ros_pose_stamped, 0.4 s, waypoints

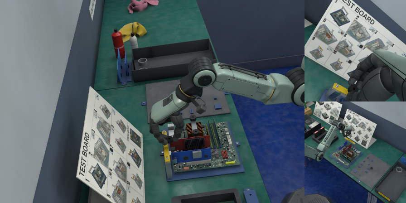R 683 204 158, -2 -1 -100, 99 12 -2, 14, tips 19 37 148, 31 69 150, 8 71 150, -13 51 68. Base. Camera 490 1070 991, 20 -77 -61, -98 -16 -12
pose: {position: {x: 0.6834, y: 0.2036, z: 0.1582}, orientation: {x: -0.665, y: -0.747, z: 0.010, w: 0.005}}
gripper: {position: 0.0142}
thumb: {thumb_x: 0.0192, thumb_y: 0.0367, thumb_z: 0.1483}
index: {index_x: 0.0306, index_y: 0.0695, index_z: 0.1496}
middle: {middle_x: 0.0079, middle_y: 0.0706, middle_z: 0.1496}
ring: {ring_x: -0.0133, ring_y: 0.0507, ring_z: 0.0677}
base: {forward: 0.0000, left: 0.0000, turn_left: 0.000}

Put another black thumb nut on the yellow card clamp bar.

pose: {position: {x: 0.6906, y: 0.2332, z: 0.1280}, orientation: {x: -0.628, y: -0.778, z: 0.007, w: 0.007}}
gripper: {position: 0.0006}
thumb: {thumb_x: 0.0202, thumb_y: 0.0509, thumb_z: 0.1440}
index: {index_x: 0.0300, index_y: 0.0629, index_z: 0.1474}
middle: {middle_x: 0.0076, middle_y: 0.0632, middle_z: 0.1465}
ring: {ring_x: -0.0133, ring_y: 0.0503, ring_z: 0.0684}
